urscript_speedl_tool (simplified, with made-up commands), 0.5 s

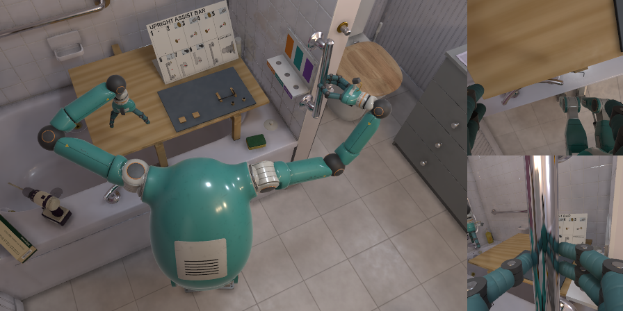R 370 1149 1041, -81 8 59, 59 7 80, 24, tips 0 -21 145, 12 21 146, -12 20 146. L -415 1356 998, 0 100 0, 100 0 7, 126, tips 0 75 145, 12 -74 147, -12 -74 147. Base. Camera 2329, 2 85 53, 100 -2 0

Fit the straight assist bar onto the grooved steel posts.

right: speedl(in_tool([-0.022, 0.087, -0.100, -0.31, 0.17, -0.13]), a=5)
right: rq_move(236)
right: set_thumb([0.000, 0.000, 0.000])
right: set_index([0.000, 0.000, 0.000])
right: set_middle([0.000, 0.000, 0.000])
left: speedl(in_tool([0.000, 0.000, 0.000, 0.00, 0.00, 0.00]), a=5)
left: rq_move(0)
left: set_thumb([0.000, 0.000, 0.000])
left: set_index([0.000, 0.000, 0.000])
left: set_middle([0.000, 0.000, 0.000])
set_base([0.000, 0.000, 0.000])
